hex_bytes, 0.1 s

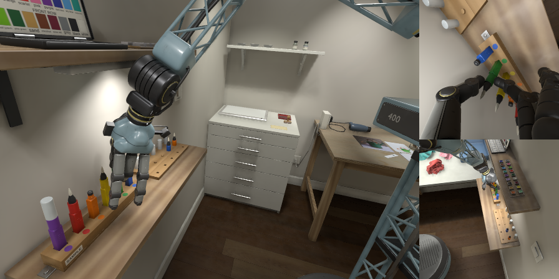R -231 326 499, -43 89 13, 49 36 -79, 17, tips 0 -21 176, 30 107 170, 0 20 177, -30 108 170. Base. Camera 443, 3 41 91, 100 -7 0

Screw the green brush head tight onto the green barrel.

8058018047F98028D9E6E8007D580C8008227ED80083781380081C7EC800800800
